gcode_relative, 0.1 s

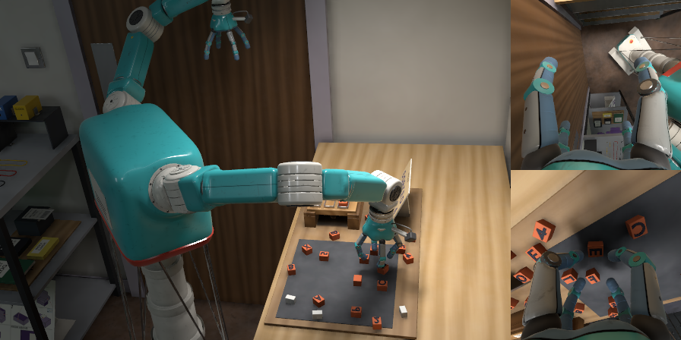R 462 -453 56, -4 8 -100, -91 40 7, 51, tips 0 -32 123, 32 0 123, 0 32 123, -32 0 123. L 419 301 419, 0 0 -100, 0 -100 0, 126, tips 0 73 123, 73 0 123, 0 -73 123, -73 0 123. Base. Camera -295 -1533 1092, 33 80 -50, 89 -44 -11

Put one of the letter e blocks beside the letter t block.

T1 G91 G1 X0.0 Y0.0 Z0.0 A0.0 B0.0 C0.0 S51.1
